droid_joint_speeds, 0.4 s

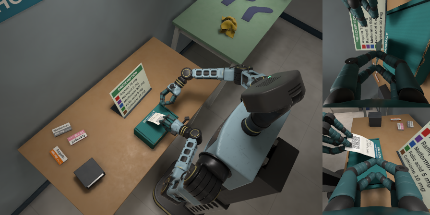R joints 26 47 -53 79 115 -51 0, 458 -142 970, 10 81 -58, 99 -12 0, 0, tips 18 -7 130, 19 7 130, -19 5 131, -19 -8 131. L joints 9 9 -79 91 123 76 -89, 384 -45 978, 91 -1 -41, -41 1 -91, 0, tips 19 6 130, 19 -6 131, -19 -7 130, -19 5 130. Torso joints 912. Base. Camera 164 454 2105, 22 -43 -88, -78 -62 11

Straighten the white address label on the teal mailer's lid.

[0.05, -0.28, -0.12, -0.09, -0.20, 0.16, 0.14, 1.00, 0.000, 0.000, 0.000, 0.000, 0.000, 0.000, 0.000, 0.000, 0.000, 0.000, 0.000, 0.000, -0.03, -0.10, 0.02, -0.28, 0.00, -0.09, 0.17, 1.00, 0.000, 0.000, 0.000, 0.000, 0.000, 0.000, 0.000, 0.000, 0.000, 0.000, 0.000, 0.000, 0.000, 0.000, 0.000, 0.000]
